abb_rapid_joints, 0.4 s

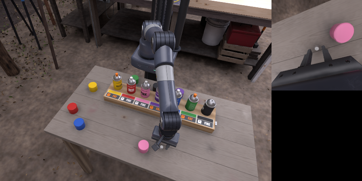R joints -24 74 36 0 71 24, 650 268 35, -1 -1 -100, 0 -100 1, 36. Torso joints 554. Base. Camera 1019 262 820, -62 -23 -75, -37 93 2
MoveAbsJ [-24.4,73.8,35.6,-0.2,71.0,24.2], vmax, fine, tool0;
g_MoveTo 35.6;
Set_torso [553.7];
Set_base [0.0,0.0,0.0];

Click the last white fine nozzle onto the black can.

MoveAbsJ [-24.4,74.0,35.8,-0.2,70.5,24.3], vmax, fine, tool0;
Set_base [0.1,0.1,0.0];
